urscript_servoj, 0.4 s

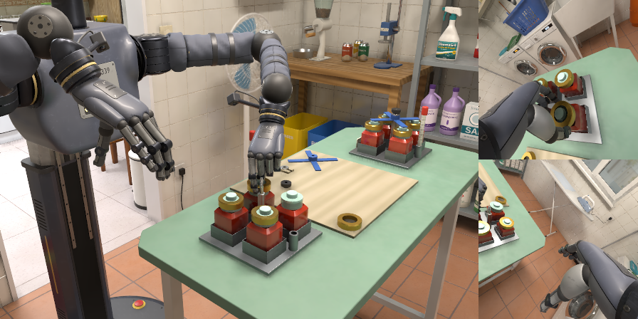R joints 78 59 -49 120 -103 90 -145, 489 -225 286, 1 0 -100, 94 34 1, 96, tips 15 -12 123, 21 106 124, 4 106 125, -13 107 122, -28 104 102. L joints 92 54 -101 110 100 -45 -21, 487 134 109, 1 0 -100, -33 95 0, 33, tips 16 -13 124, 16 -77 125, 6 -45 64, -10 -41 57, -22 -41 51. Torso joints 689. Base. Camera 990 -634 557, -54 74 -39, 81 59 -1
servoj([1.3584, 1.0307, -0.8482, 2.0975, -1.8003, 1.5757, -2.5248]) # right
rq_move(0) # right
set_thumb([0.015, -0.012, 0.123]) # right
set_index([0.021, 0.106, 0.124]) # right
set_middle([0.004, 0.106, 0.125]) # right
set_ring([-0.013, 0.107, 0.122]) # right
set_little([-0.028, 0.104, 0.102]) # right
servoj([1.6068, 0.9449, -1.7595, 1.9244, 1.7471, -0.7921, -0.3613]) # left
rq_move(168) # left
set_thumb([0.016, -0.013, 0.124]) # left
set_index([0.016, -0.077, 0.125]) # left
set_middle([0.006, -0.045, 0.064]) # left
set_ring([-0.010, -0.041, 0.057]) # left
set_little([-0.022, -0.041, 0.051]) # left
set_torso([0.689])
set_base([0.000, 0.000, 0.0000])

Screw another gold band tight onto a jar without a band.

servoj([1.3614, 1.0278, -0.8478, 2.0950, -1.7991, 1.5786, -2.5250]) # right
servoj([1.4880, 0.7607, -1.5857, 1.5969, 2.1213, -1.2727, -1.2753]) # left
rq_move(207) # left
set_thumb([0.016, -0.035, 0.120]) # left
set_index([0.018, -0.054, 0.120]) # left
set_middle([0.006, -0.045, 0.063]) # left
set_ring([-0.010, -0.043, 0.056]) # left
set_little([-0.021, -0.041, 0.051]) # left
set_base([0.000, 0.000, -0.0001])
